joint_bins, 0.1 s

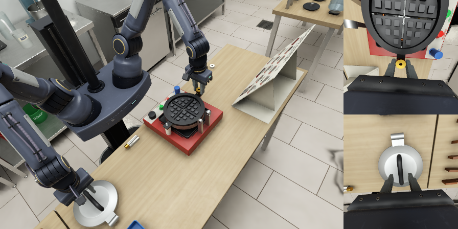R joints 9 24 -19 113 -18 36 -13, 379 -365 940, 0 0 -100, 2 -100 0, 41. L joints 8 25 5 109 -30 48 -75, 428 259 980, 0 0 -100, -100 3 0, 27. Torso joints 580. Base. Camera 848 -300 1692, -47 41 -78, 76 64 -12

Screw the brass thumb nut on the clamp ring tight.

128 128 128 128 128 128 128 94 133 129 135 128 122 130 93 1 128 128 128 128
